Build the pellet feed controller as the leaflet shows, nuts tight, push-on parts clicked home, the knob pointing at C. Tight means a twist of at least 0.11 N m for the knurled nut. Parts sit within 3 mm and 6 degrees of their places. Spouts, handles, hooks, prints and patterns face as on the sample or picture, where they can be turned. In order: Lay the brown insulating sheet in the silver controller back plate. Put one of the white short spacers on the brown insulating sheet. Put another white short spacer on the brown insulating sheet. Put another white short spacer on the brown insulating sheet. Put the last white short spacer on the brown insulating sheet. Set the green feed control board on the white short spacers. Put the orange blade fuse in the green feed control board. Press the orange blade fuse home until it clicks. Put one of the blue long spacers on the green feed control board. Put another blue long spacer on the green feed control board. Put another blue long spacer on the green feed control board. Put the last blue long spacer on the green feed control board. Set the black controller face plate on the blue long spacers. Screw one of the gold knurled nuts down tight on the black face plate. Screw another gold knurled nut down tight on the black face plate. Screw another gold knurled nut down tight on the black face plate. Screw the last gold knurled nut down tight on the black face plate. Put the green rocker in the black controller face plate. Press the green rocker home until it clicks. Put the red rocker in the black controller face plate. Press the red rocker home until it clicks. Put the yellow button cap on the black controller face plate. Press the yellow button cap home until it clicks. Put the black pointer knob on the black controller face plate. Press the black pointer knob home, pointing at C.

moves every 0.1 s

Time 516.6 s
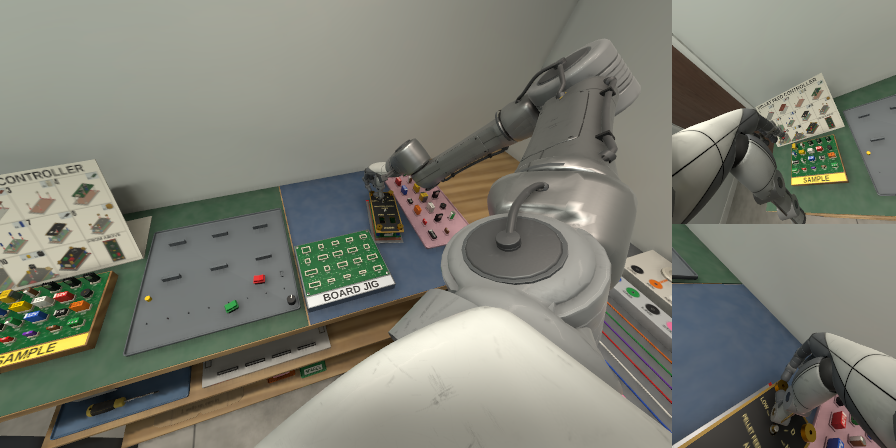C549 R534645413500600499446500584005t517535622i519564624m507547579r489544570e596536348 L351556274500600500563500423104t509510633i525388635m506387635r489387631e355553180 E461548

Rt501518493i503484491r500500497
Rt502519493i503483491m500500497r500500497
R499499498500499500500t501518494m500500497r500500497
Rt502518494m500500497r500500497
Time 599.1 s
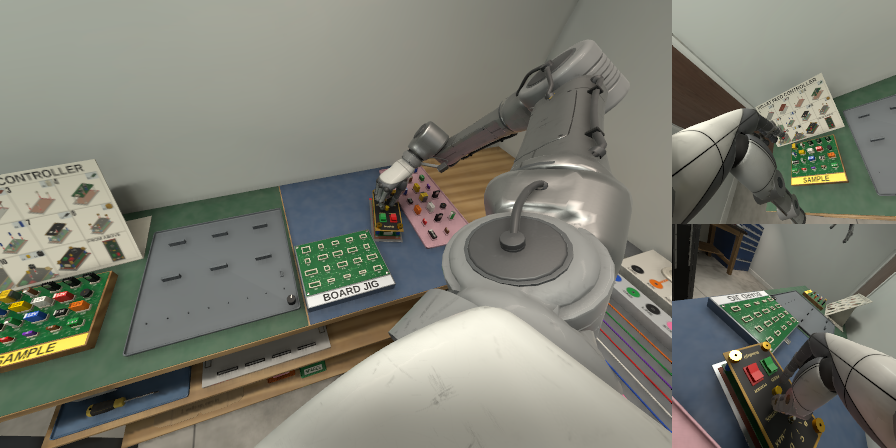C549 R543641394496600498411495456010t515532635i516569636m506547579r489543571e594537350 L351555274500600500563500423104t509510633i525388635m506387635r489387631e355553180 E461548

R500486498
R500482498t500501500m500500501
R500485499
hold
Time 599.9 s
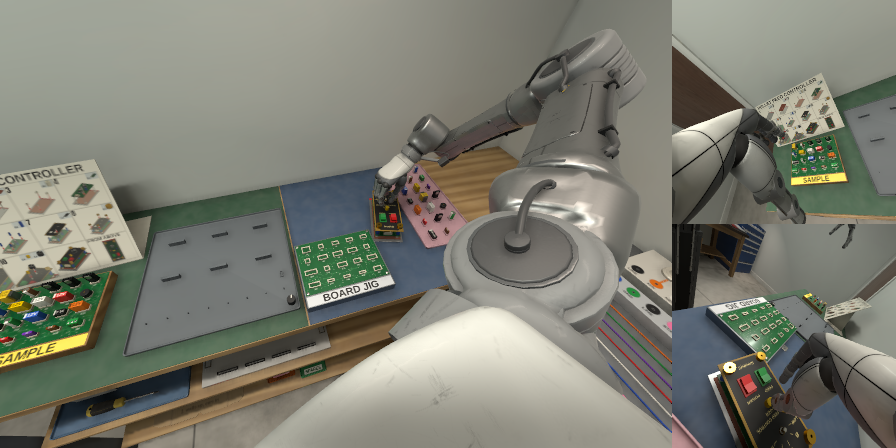C549 R540635391496600498412495453009t516532634i517569635m507547580r489543571e595533348 L351555274500600500563500423104t509510633i525388635m506387635r489387631e354553180 E461548

R473498470500491500500i500505500
R467499464500489500500
R464499462500488500500e488495507
R464498462500488500500e487497508
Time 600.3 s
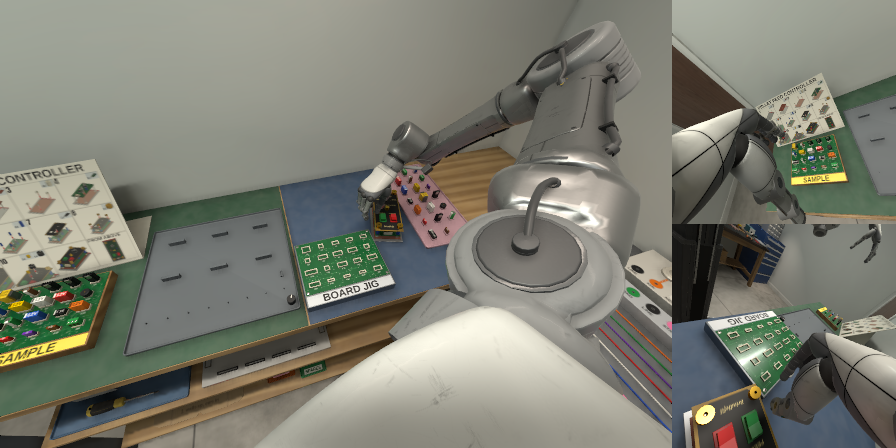C549 R526635376497600498421496439016t515528634i517573636m507547580r489543571e593531350 L351555274500600500563500423104t509510633i525388635m506387635r489387631e355553180 E461548

R464498461500487500500e484499510
R465499461499487500500
R465499462499488501500
R465499462500488501500
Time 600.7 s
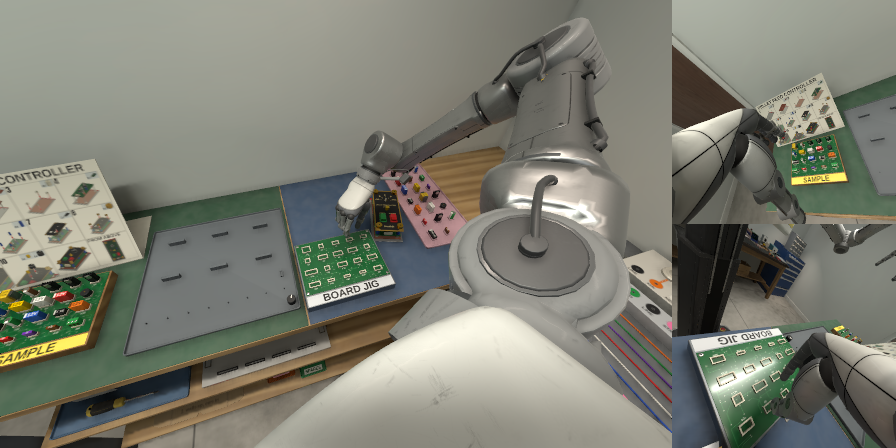C549 R511635360497600497434496425016t515528634i517573636m507547580r489543571e587531354 L351555274500600500563500423104t509510633i525388635m506387635r489387631e355553180 E461548

R465499462500488500500
R464499461499488500500
R464499462499488500500
R465499462500488501500e460502515
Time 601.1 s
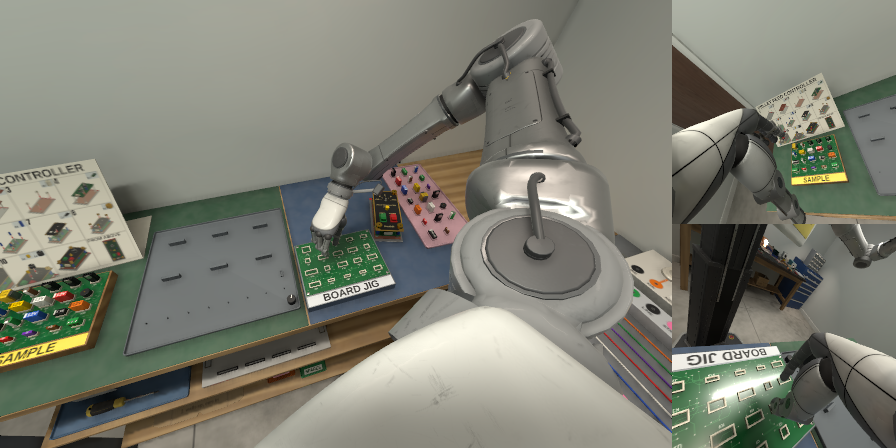C549 R495635344499600497448496415016t515528634i517573636m507547580r489543571e574533360 L351555274500600500563500423104t509510633i525388635m506387635r489387631e355553180 E461548

R465499462500488501500
R465498462500488500500
R465498462500488500500
R466501463500488501500
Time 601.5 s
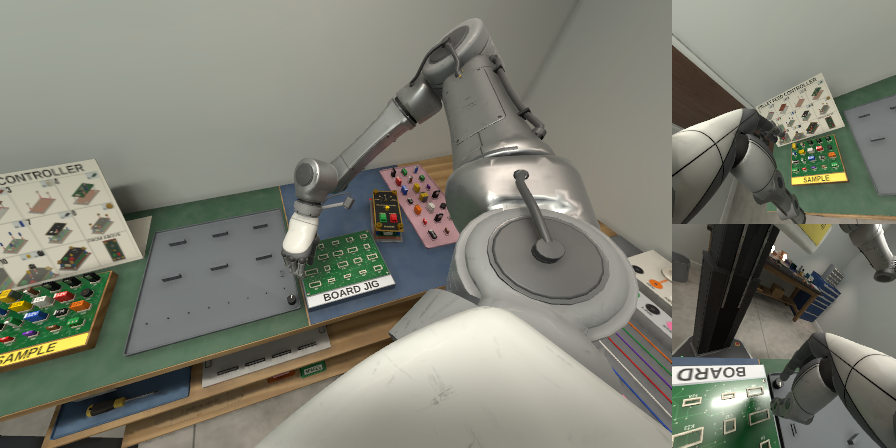C549 R480635328499600497465497406016t515528634i517573636m507547580r489543571e555533365 L351556274500600500563500423104t509510633i525388635m506387635r489387631e355553180 E461548

R470507467499489501500
R476514473499491500500
R486519483500495500500
R494520492500498501500
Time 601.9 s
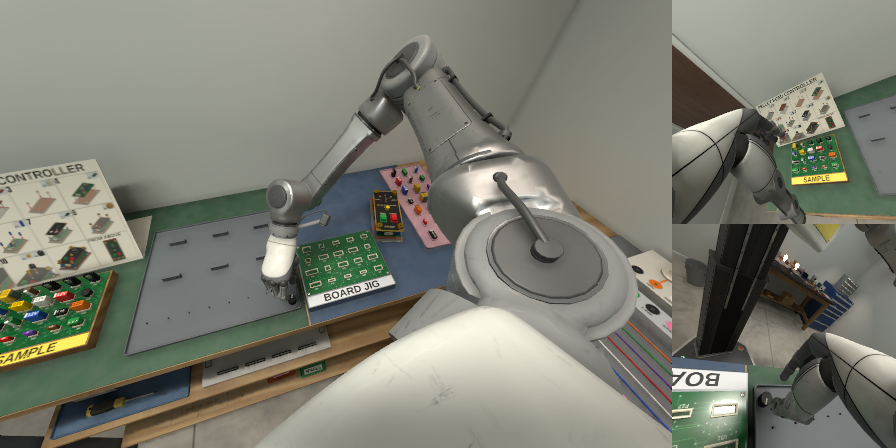C549 R471642318500600496475496403016t515528634i517573636m507547580r489543571e538539367 L351556274500600500563500423104t509510633i525388635m506387635r489387631e355553180 E461548

R500512497
R502504499
hold
hold
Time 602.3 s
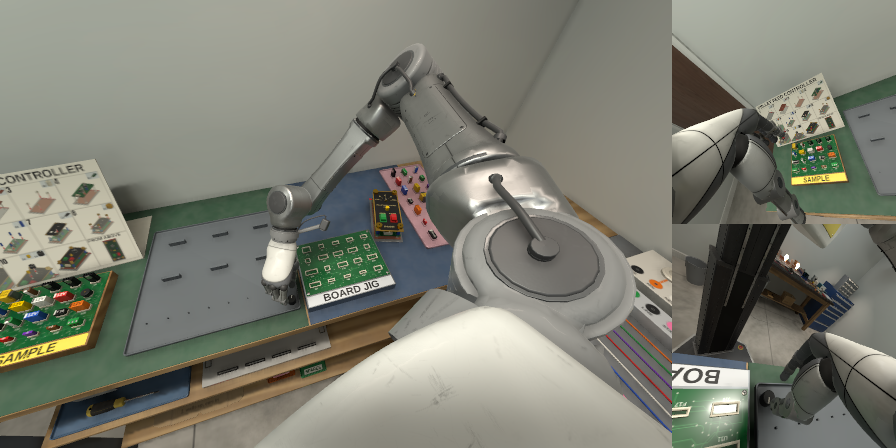C549 R471644318499600496475496403016t515528634i517573636m507547580r489543571e537542367 L351555274500600500563500423104t509510633i525388635m506387635r489387631e355553180 E461548

hold
hold
R502499500
hold
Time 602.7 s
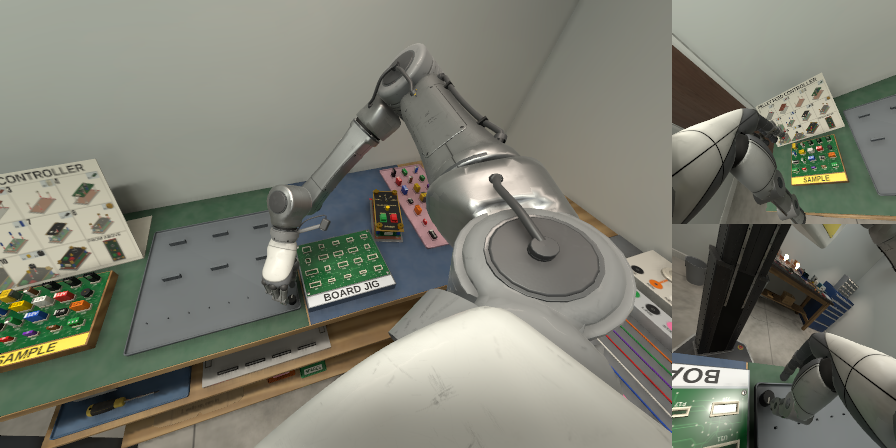C549 R471644318499600496475496403016t515528634i517573636m507547580r489543571e537541367 L351556274500600500563500423104t509510633i525388635m506387635r489387631e355553180 E461548

R502499500
hold
R501500500
hold
R501504500
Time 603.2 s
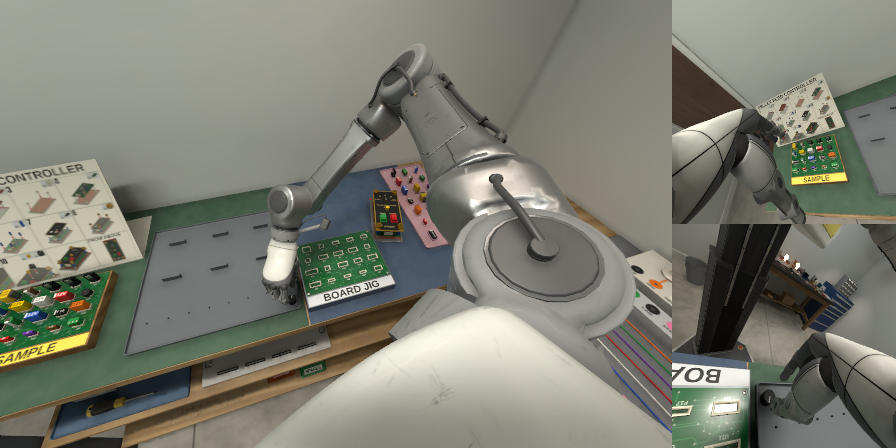C549 R471644318499600496475496403016t515528634i517573636m507547580r489543571e537542367 L351556274500600500563500423104t509510633i525388635m506387635r489387631e355553180 E461548

R501511500
R501516500
R501515500
R501512499
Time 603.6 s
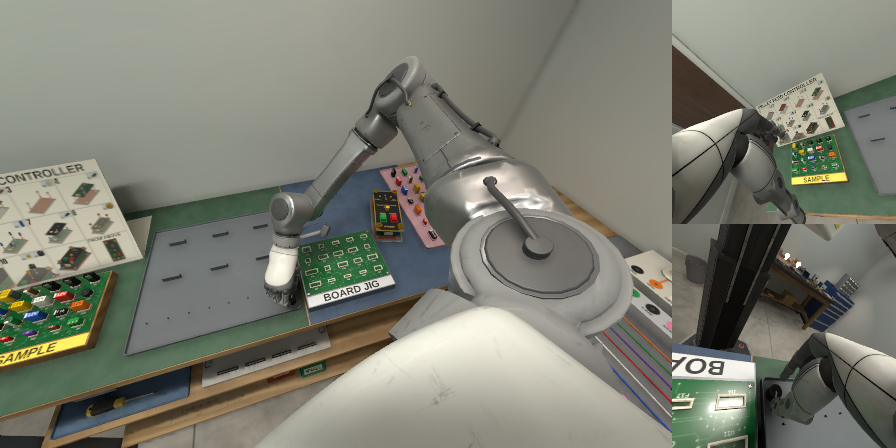C549 R471651318499600496475496403016t515528634i517573636m507547580r489543571e536546367 L351556274500600500563500423104t509510633i525388635m506387635r489387631e355553180 E461548

R501509499
R501506500
hold
R501500499
hold
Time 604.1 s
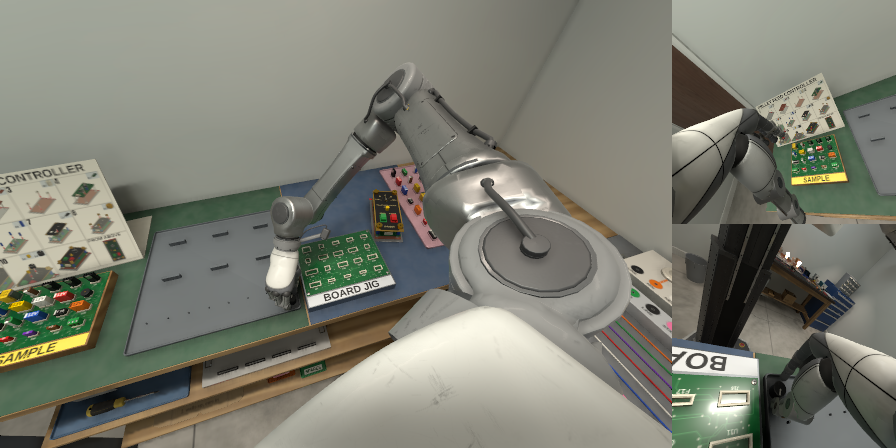C549 R471653318499600496475496403016t515528634i517573636m507547580r489543571e535548367 L351556274500600500563500423104t509510633i525388635m506387635r489387631e355553180 E461548

hold
Rt501503500i500496500
Rt501504500i500495500
Ri500494500
Rt500504501i500494500
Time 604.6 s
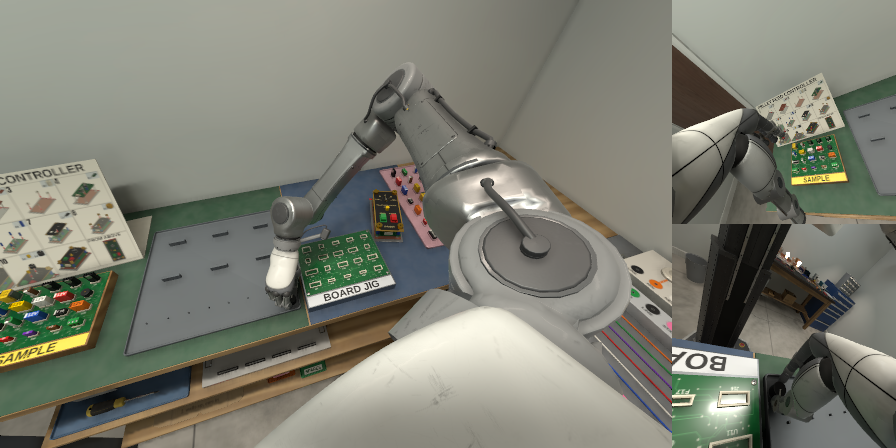C549 R471653318499600496475496403010t515531634i517569636m507547580r489543571e535548367 L351556274500600500563500423104t509510633i525388635m506387635r489387631e355553180 E461548

Ri500494500
Rt500501500i500497499
Rt500507497i501492497m500500498r500500499
Rt501512495i502487495m500500496r500500497
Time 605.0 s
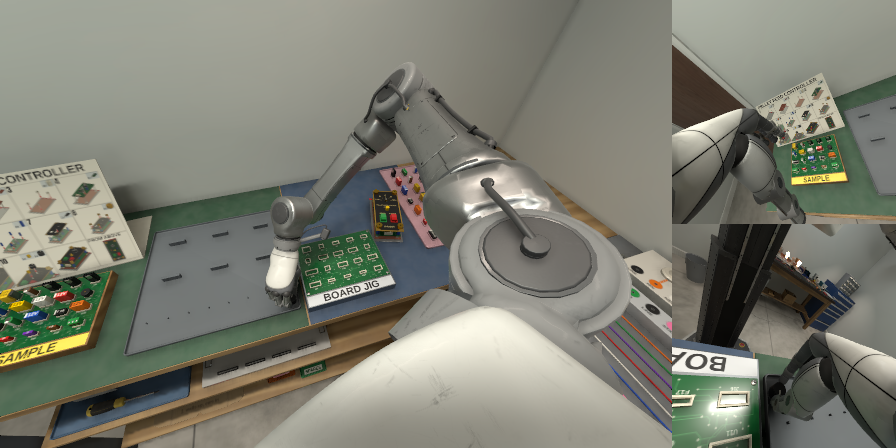C549 R471653318499600496475496403009t515531634i517566635m507547579r489543570e535548367 L351556274500600500563500423104t509510633i525388635m506387635r489387631e355553180 E461548

Rt501515495i502487495
Rt501515496i502487496m500500497r500500497
Rt501515496m500500497r500500497
Rt501515496m500500497r500500497
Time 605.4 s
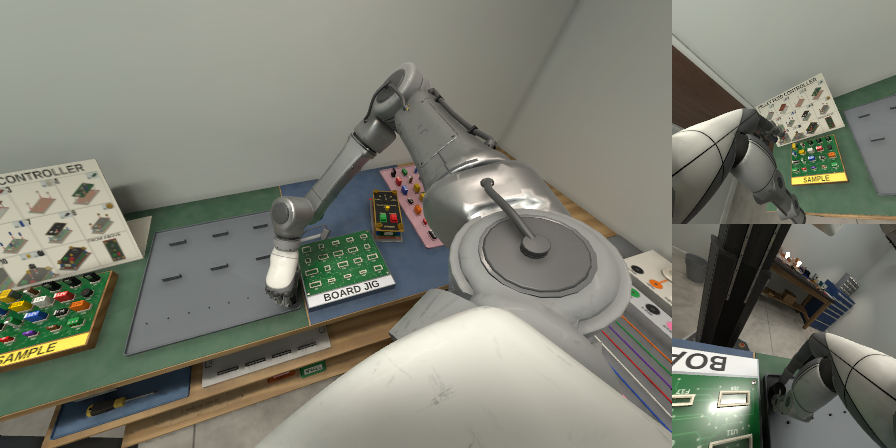C549 R471653318499600496475496403008t516532634i517566635m507548575r489544566e535548367 L351556274500600500563500423104t509510633i525388635m506387635r489387631e355553180 E461548

Rt501514496m500500497r500500497
R501497500t501514497m500500497r500501497
R501492500t501514497m500500497r500501497
R501486499t501514496m500500497r500501497
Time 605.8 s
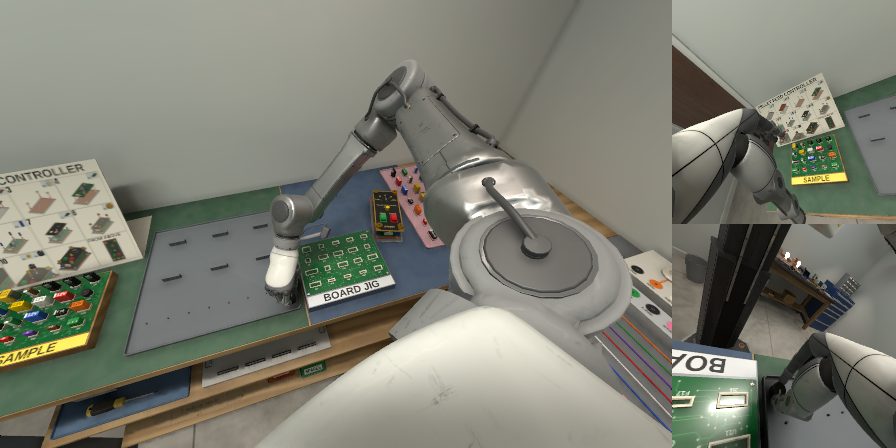C549 R471651318499600496475496403008t516532634i517566635m507548572r489544563e536547367 L351556274500600500563500423104t509510633i525388635m506387635r489387631e355553180 E461548

R501480499t501514496m500500497r500501498
R503472502t501514496m500500497
R506463505t501514496m500501497r500502499
R513465514t501514496
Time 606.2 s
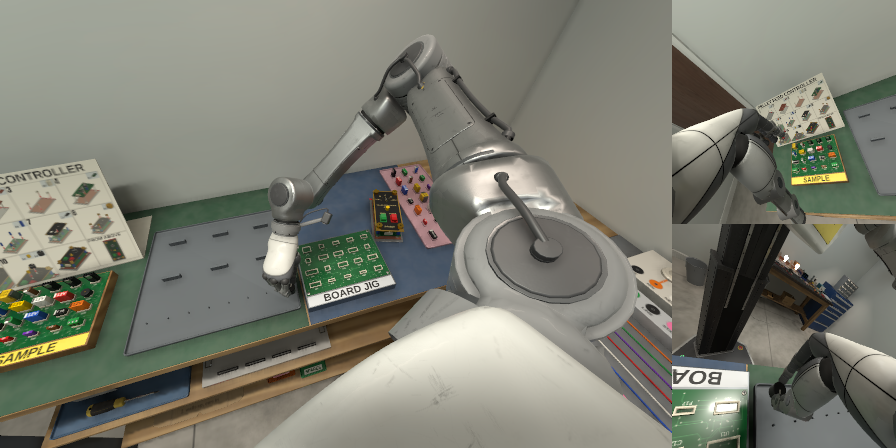C549 R473638320499600496475496403008t516532634i517566635m507548568r489546561e540539367 L351556274500600500563500423104t509510633i525388635m506387635r489387631e355553180 E461548

R523477526t501514496e529481497
R531488535t501514496
R534496538t501514496
R534499539500501500500t501514496
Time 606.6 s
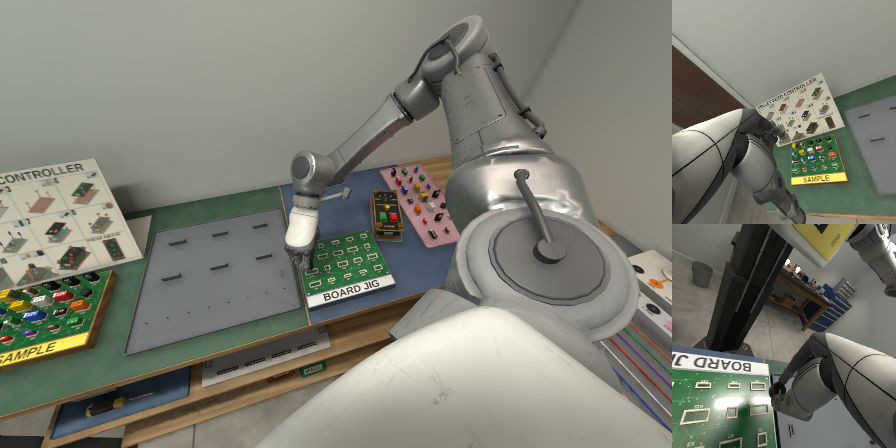C549 R485633335498600496475495403009t516532634i517566635m507549567r489547560e554532365 L351555274500600500563500423104t509510633i525388635m506387635r489387631e355553180 E461548

R534500539t501514496
R533500539t500514496
R533500538t500514496
R534501538t500514496e514499496
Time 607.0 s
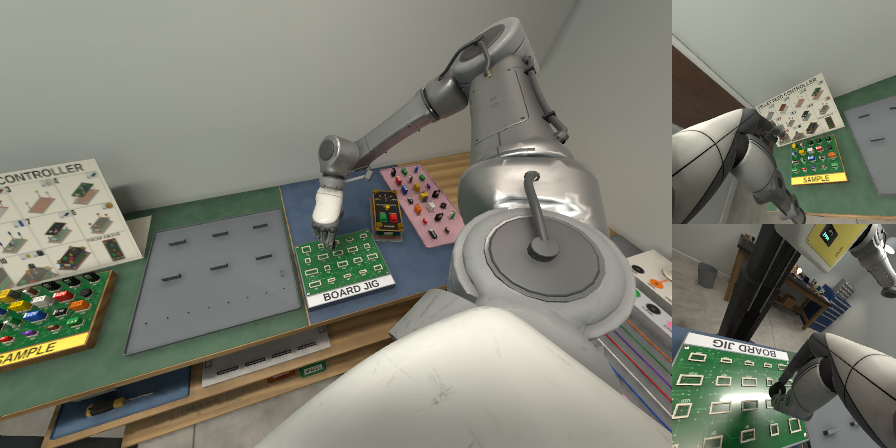C549 R499633352498600496474495403009t516532634i517566635m507549567r489547560e567532362 L351555274500600500563500423104t509510633i525388635m506387635r489387631e355553180 E461548

R533500539501501499500t500514496
R533500539t500514496
R534501538t500514496
R534500538t500514496
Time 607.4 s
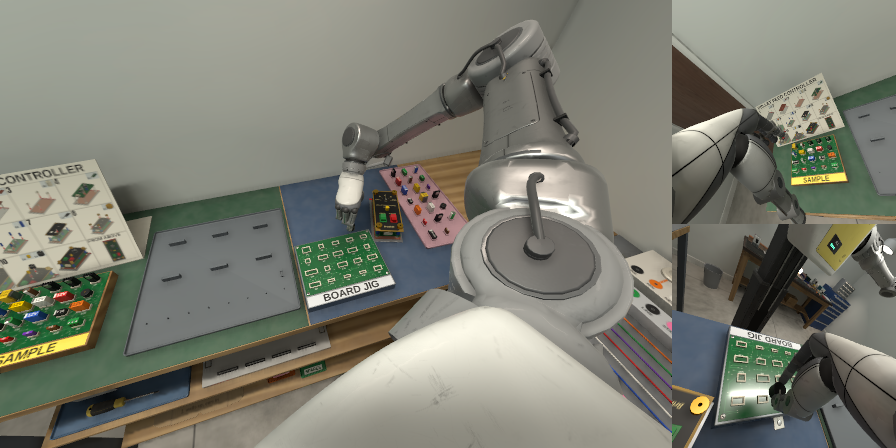C549 R513634369498600496474495404009t516532634i517566635m507549567r489547560e573533360 L351556274500600500563500423104t509510633i525388635m506387635r489387631e355553180 E461548

R533499539t500514496
R532500538t500514496
R532500538501501499500t500514496
R533500538t500514496e493508504
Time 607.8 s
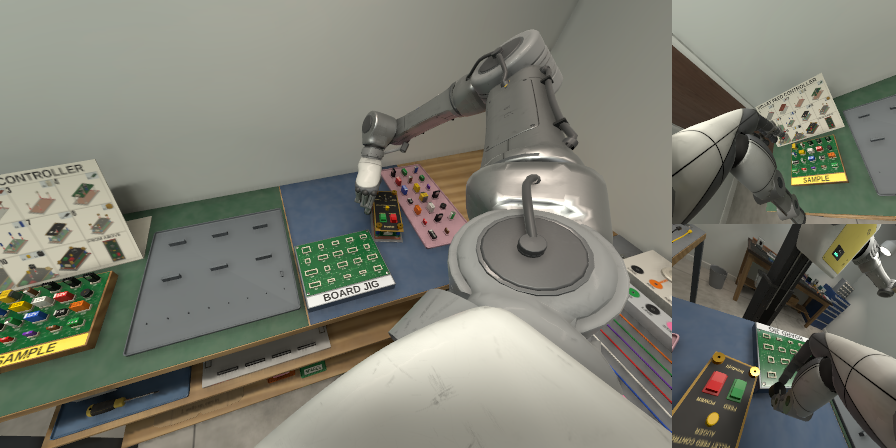C549 R528634385498600496473495404009t516532634i517566635m507549567r489547560e576536360 L351556274500600500563500423104t509510633i525388635m506387635r489387631e355553180 E461548

R533500539t500514496
R531500537t500514496
R529500533t500514496
R523503527t500514496
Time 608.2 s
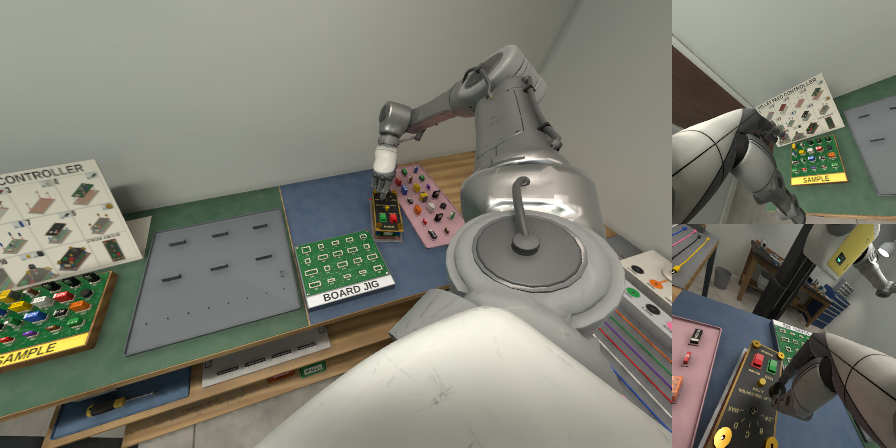C549 R541634401498600496472495404009t516532634i517566635m507549567r489547560e573541361 L351555274500600500563500423104t509510633i525388635m506387635r489387631e355553180 E461548

R516508519t500514496
R509508510501500499500t500514496
R503504503t500514496
Rt500514496
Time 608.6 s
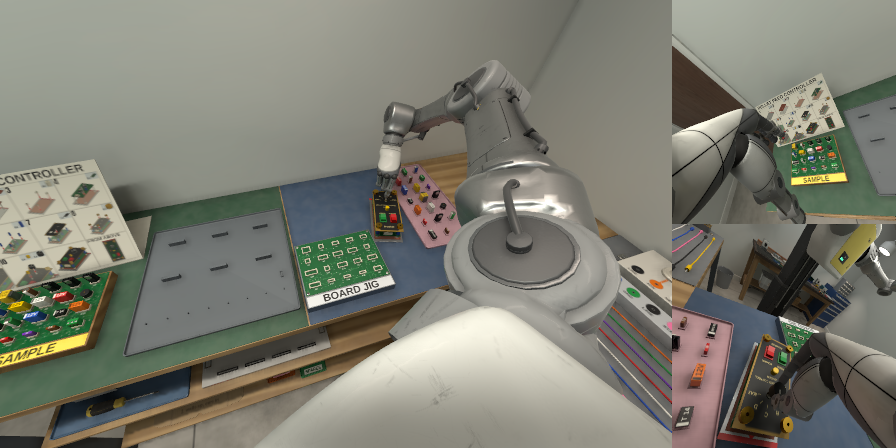C549 R544636405499600496472496404009t516532634i517566635m507549567r489547560e570546362 L351555274500600500563500423104t509510633i525388635m506387635r489387631e355553180 E461548

Rt500514496
Rt500514496
Rt500514496
Rt500514496
R499499498t500514496
Rt500514496
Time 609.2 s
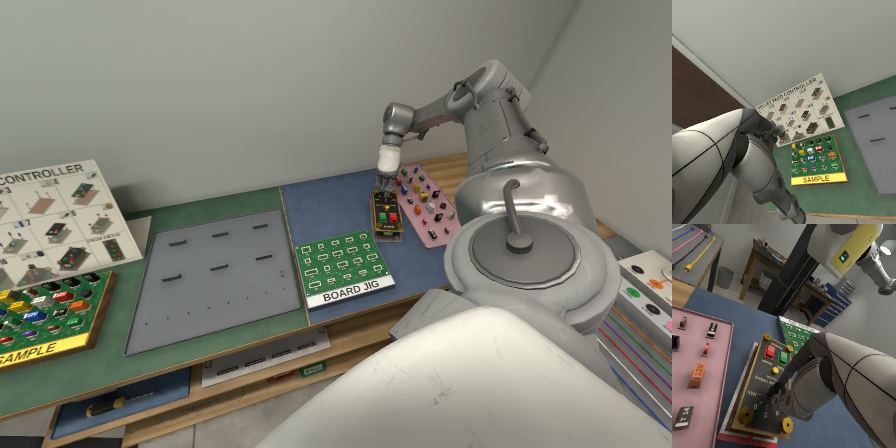C549 R544637405499600496472496404009t516532634i517566635m507549567r489547560e570546362 L351555274500600500563500423104t509510633i525388635m506387635r489387631e355553180 E461548

Rt500514496
Rt500514496
Rt500514496
Rt500514496
R500502498t500514496
R500504498t500514496
R500505498t500514496
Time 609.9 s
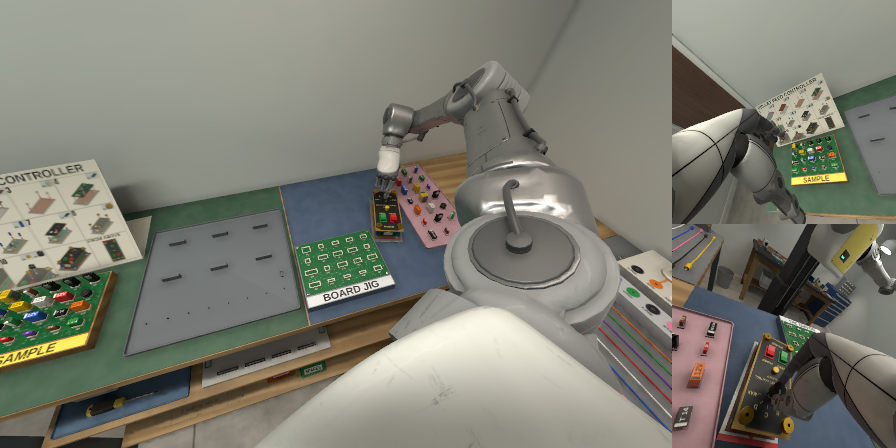C549 R544638405499600496472496404009t516532634i517566635m507549567r489547560e570547363 L351555274500600500563500423104t509510633i525388635m506387635r489387631e355553180 E461548

R500504498t500514496
R500502498t500514496
R501500497t500514496
R500500497t500514496
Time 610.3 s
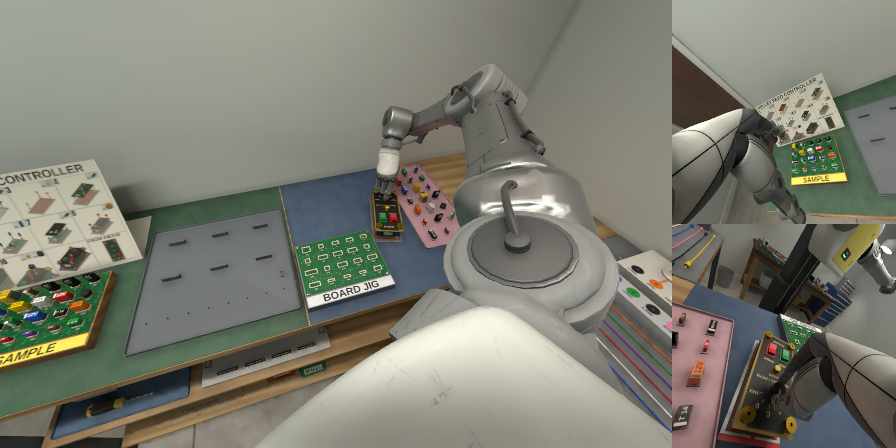C549 R544639404499600496472496404009t516532634i517566635m507549567r489547560e570548362 L351555274500600500563500423104t509510633i525388635m506387635r489387631e355553180 E461548

Rt500514496
R499500498t500514496
R499500499t500514496
Rt500514496
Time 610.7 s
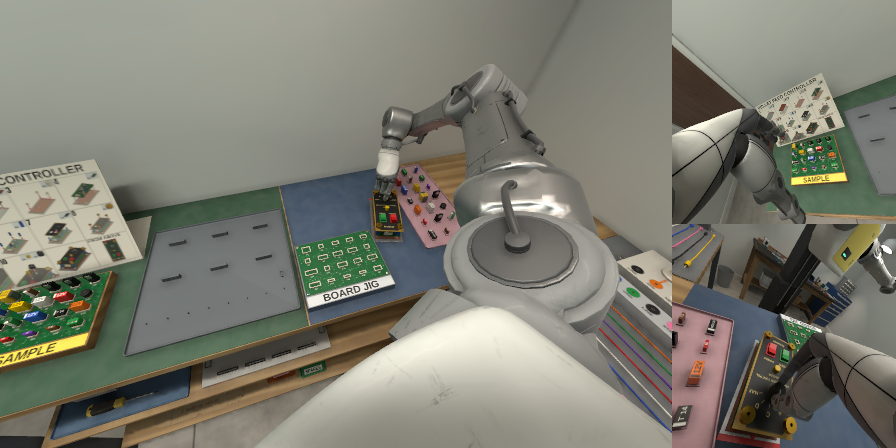C549 R543639405499600496472496404009t516532634i517566635m507549567r489547560e570548363 L351555274500600500563500423104t509510633i525388635m506387635r489387631e355553180 E461548

R501500499t500514496
R501502499t500514496
R500503498t500514496
Rt500515496i502487496
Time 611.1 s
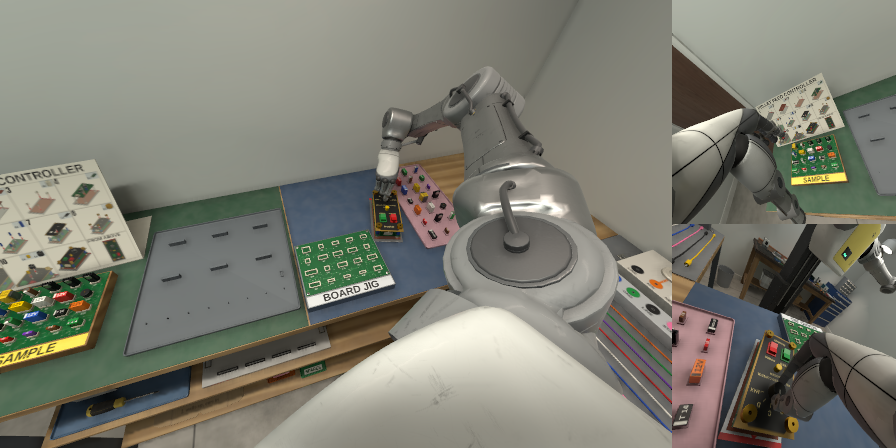C549 R544640405499600496472496404009t516532634i517566635m507549567r489547560e569549363 L351555274500600500563500423104t509510633i525388635m506387635r489387631e355553180 E461548

Rt500514496
Rt500514496
Rt500514496
Rt500511497i502490497
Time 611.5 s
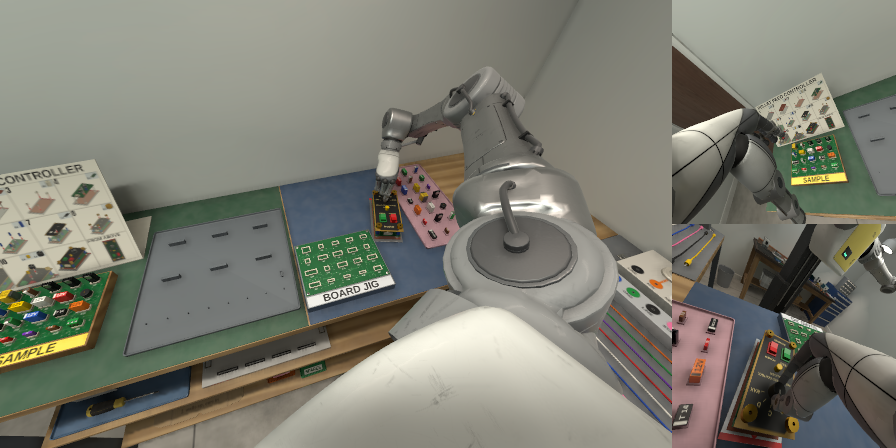C549 R543641405499600496472496404009t516532634i517566635m507549567r489547560e569549363 L351555274500600500563500423104t509510633i525388635m506387635r489387631e355553180 E461548

Rt500504499i501497499
Rt500499500i500501500
hold
Rt500499500i499501500
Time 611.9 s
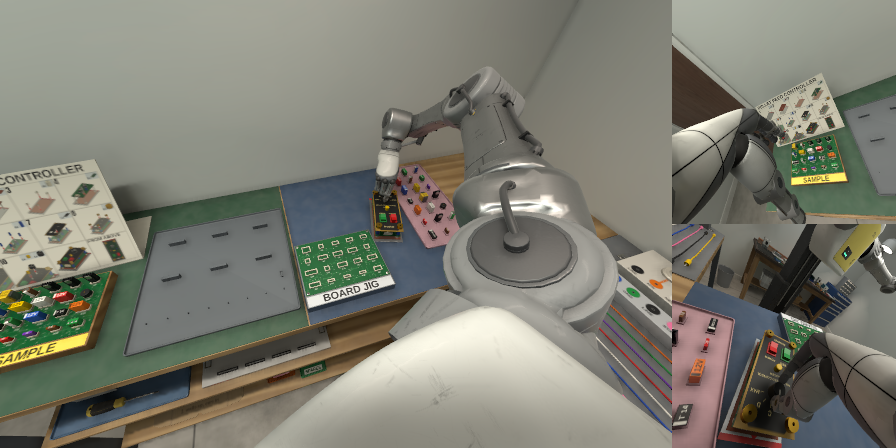C549 R543641405499600496472496404011t515530634i517567636m507549567r489547560e569549363 L351555274500600500563500423104t509510633i525388635m506387635r489387631e355553180 E461548

hold
Rt500498500i500503500
Rt500497500i500503500
hold
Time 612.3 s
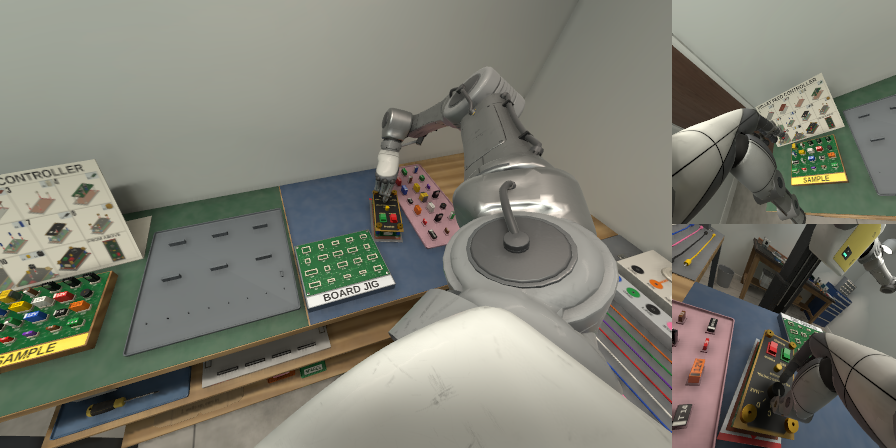C549 R543641405499600496472496404014t515529634i517569636m507549567r489547560e569549363 L351555274500600500563500423104t509510633i525388635m506387635r489387631e355553180 E461548

Rt500499500i500503500m500500502r500498504
Rt500501500m500498508r500497507
R501496498m500499505r500497507
R500494498m500499508r500499506
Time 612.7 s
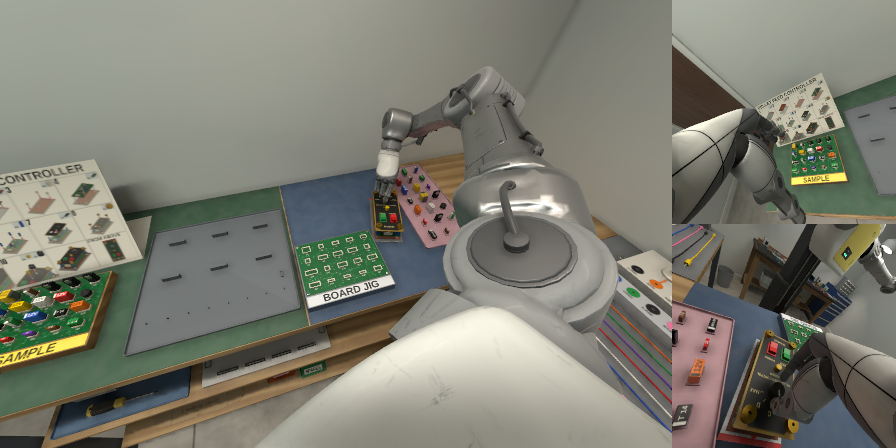C549 R544640404499600496472496404015t515528634i517573636m507547573r489544566e569548363 L351555274500600500563500423104t509510633i525388635m506387635r489387631e355553180 E461548

R500492499498501501500m500500506r500500504
R499491500497501501500r500500503
R499494500498500501500
Rm500500502r500500501
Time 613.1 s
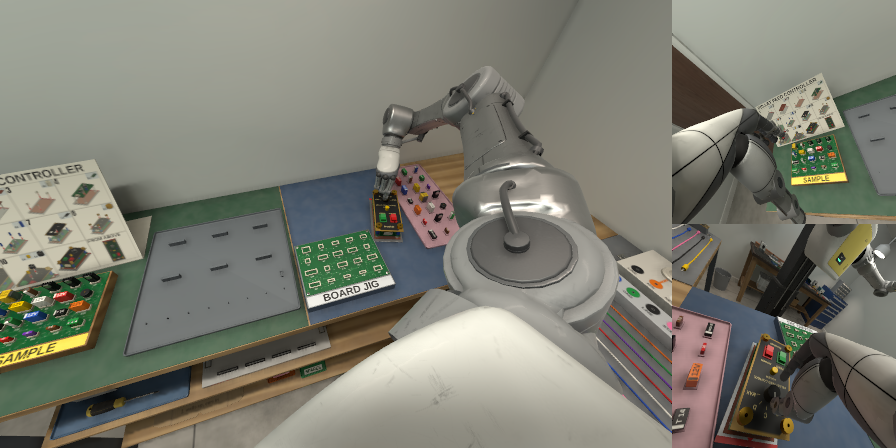C549 R543637405498600493472493404015t515528634i517573636m507547579r489543571e569549363 L351555274500600500563500423104t509510633i525388635m506387635r489387631e355553180 E461548

hold
hold
Rt501504500i500496500
Rt501505500i500495500
Rt501505500i500495500
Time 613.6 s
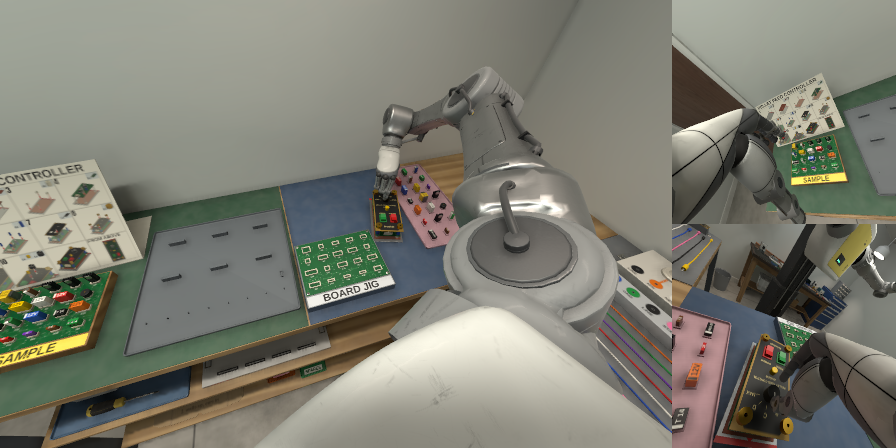C549 R543638405498600493472493404011t515531634i517570636m507547580r489544571e569549363 L351555274500600500563500423104t509510633i525388635m506387635r489387631e355553180 E461548

Rt501504500i500494500
Rt500504500i500494500
Rt500504500i500494500
Rt501504500i501494500
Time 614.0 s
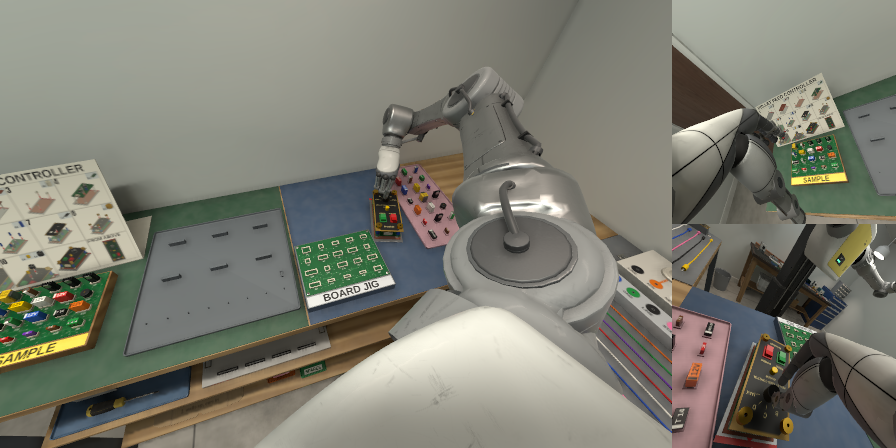C549 R543638405498600493472493404002t516536634i517563636m507547580r489544571e569549363 L351555274500600500563500423104t509510633i525388635m506387635r489387631e355553180 E461548

Rt501504500i501494500
Rt501504500i501494500
Rt501504500i501495499
Rt500504500
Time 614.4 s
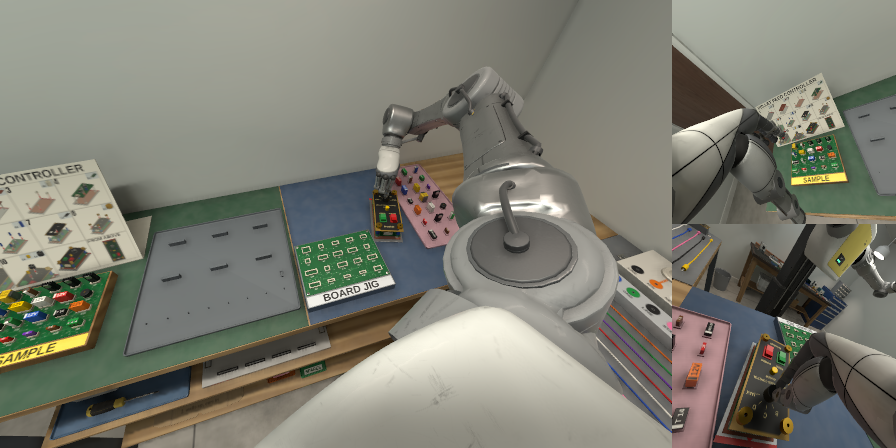C549 R543638405498600493472493404000t517541634i518557636m507547580r489544571e569549363 L351555274500600500563500423104t509510633i525388635m506387635r489387631e355553180 E461548

Rt501504500
Rt501504500i500499500
Rt501507497i501492497m500500499r500500499
Rt500504498i500494498m500500496r500500497
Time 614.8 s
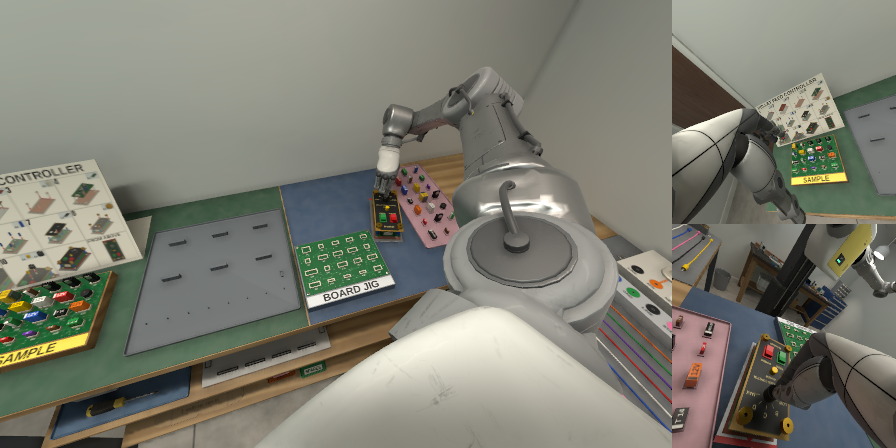C549 R543638405498600493472493404000t517544635i518556636m507547580r489544571e569549363 L351555274500600500563500423104t509510633i525388635m506387635r489387631e355553180 E461548

hold
Ri501495499m500500496r500500497
Rm500500497r500501497
R501499499t500505499
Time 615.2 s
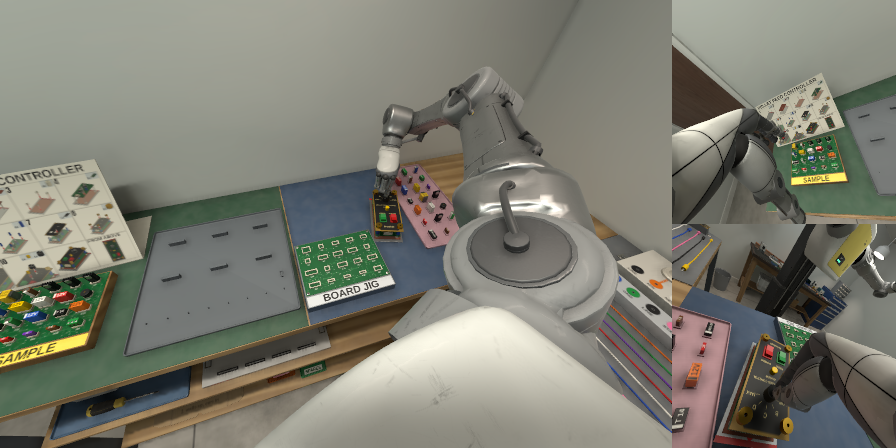C549 R543638405498600493472493404000t517543634i518555636m507547575r489544567e569549363 L351555274500600500563500423104t509510633i525388635m506387635r489387631e355553180 E461548

R501500499
R500501498m500500499
R500502498t501504499
R500504498
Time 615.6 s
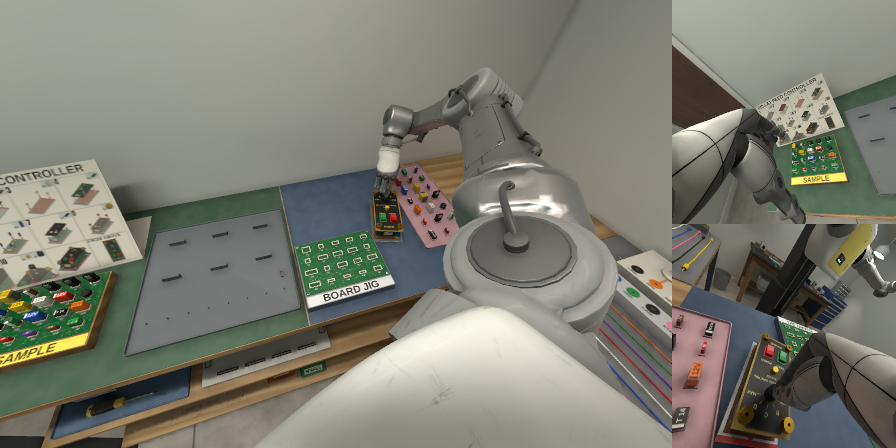C549 R543638405498600493472493404000t517542634i518555636m507547574r489545566e569549363 L351555274500600500563500423104t509510633i525388635m506387635r489387631e355553180 E461548

R500506498t503516494i503484494
R500509498t506528487i506472486m500500499r500500499
R500511498t507532484i504470483m500501497r500501497
R500514497t505523491i499480490
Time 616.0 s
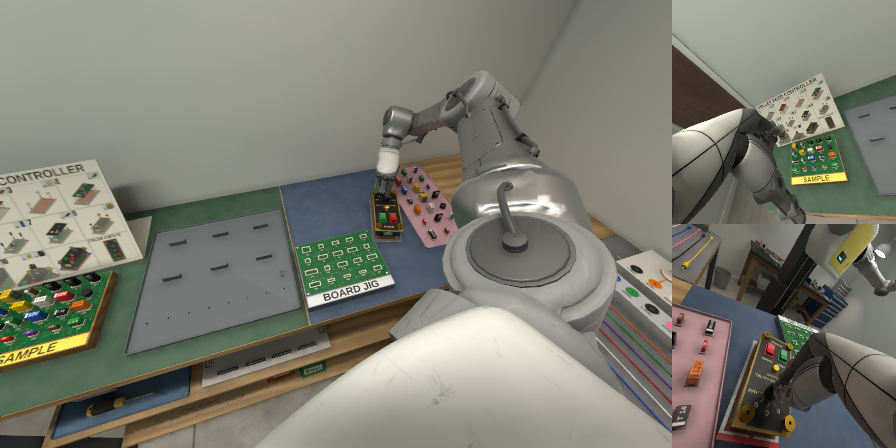C548 R543639406498600494472494404000t518544634i520553635m507547573r489545565e568551364 L351556274500600500563500423104t509510633i525388635m506387635r489387631e355553181 E461548

R500517497t504535483i505467481
R500519498t504535483m500500498r500501498
Rt504535483m500500498
Rt503528488i504474487
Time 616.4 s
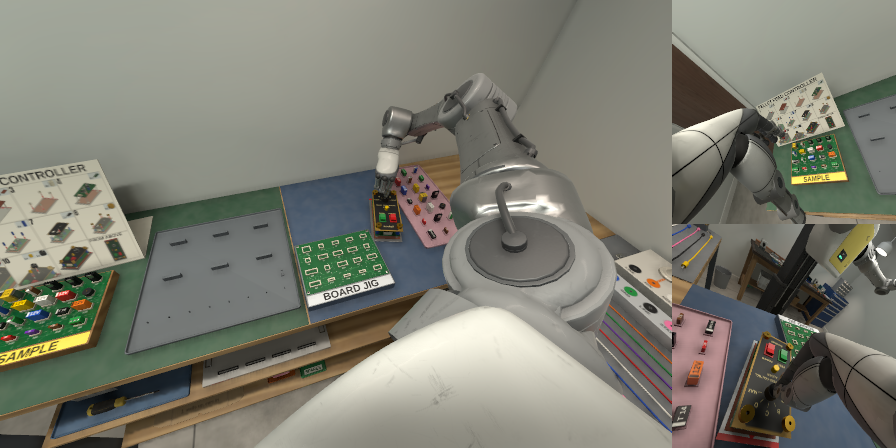C548 R543639407498600495471494404000t518544634i519553635m507548570r489546562e567551365 L350556275500600500563500423104t509510633i525388635m506387635r489387631e355554182 E461548

Rt503526489i504476488
Rt502523491i503479490m500500501
R501515497t502520492i503482491r500499501
R501508497t500507497i500496497m500499505r500498504
